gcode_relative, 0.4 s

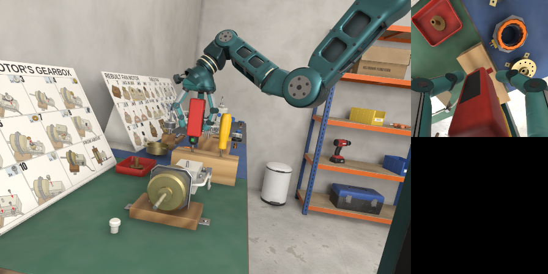R 481 -206 957, -1 2 -100, -90 -44 0, 60, tips 0 -38 153, 33 19 153, -33 19 153. Camera 408 562 1077, 5 -98 -20, -99 -7 13

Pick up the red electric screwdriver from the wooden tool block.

G91 G1 X-0.7 Y1.1 Z-14.5 A0.0 B0.0 C0.0 S43.7
M100 (thumb) 0.0 6.4 0.0
M100 (index) -5.9 -3.4 0.0
M100 (middle) 4.5 -2.6 0.0
